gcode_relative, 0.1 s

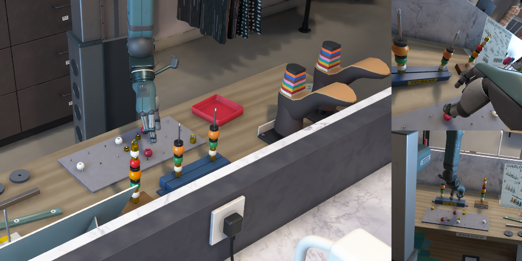R 527 -143 92, 14 18 -97, 80 -60 0, 28, tips 15 18 125, 15 79 126, 6 44 74. Base. Camera 1838 -828 1048, -72 44 -54, 50 86 4

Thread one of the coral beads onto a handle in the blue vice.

G91 G1 X-22.8 Y4.5 Z-5.9 A-0.3 B0.2 C0.0 S26.5
